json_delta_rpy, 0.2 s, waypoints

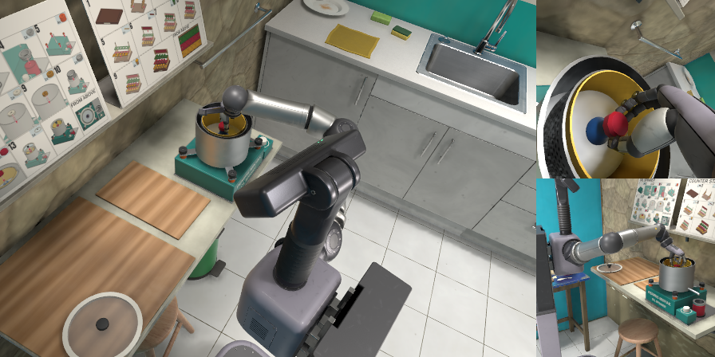R 522 -361 204, 0 0 -100, 67 -74 0, 27, tips 7 19 104, 20 58 106, 4 58 105, -9 36 47. Base. Camera -54 388 1020, 31 -60 -74, -79 -60 16

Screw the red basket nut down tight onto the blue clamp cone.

{"arm": {"position": {"x": 1.6, "y": 1.2, "z": 4.0}, "rotation": {"roll": 0.1, "pitch": 0.2, "yaw": -0.2}, "grip": 0.39, "thumb": {"thumb_x": 0.7, "thumb_y": -2.4, "thumb_z": 0.0}, "index": {"index_x": -1.0, "index_y": 3.5, "index_z": 0.0}, "middle": {"middle_x": 0.1, "middle_y": 3.5, "middle_z": 0.0}, "ring": {"ring_x": 0.0, "ring_y": 0.1, "ring_z": 0.0}}, "base": {"forward": 0.0, "left": -0.1, "turn_left": 0.0}}
